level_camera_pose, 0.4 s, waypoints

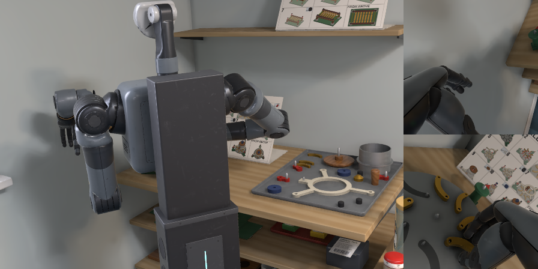R -76 668 1851, -1 100 -1, 39 1 92, 23, tips 17 27 124, 25 66 125, 6 66 125, -13 40 67. L -488 502 1628, 0 100 0, 35 0 -94, 96, tips 17 13 122, 29 -106 123, 6 -107 125, -18 -107 121. Base. Camera 1530, -2 29 96, 100 7 0
R481667713499600499539501592023t500500500i500500500m500500500r500500500 L378626657500600500535500406096t500500500i500500500m500500500r500500500 B500500500

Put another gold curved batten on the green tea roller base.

R489661713499600498540502592022
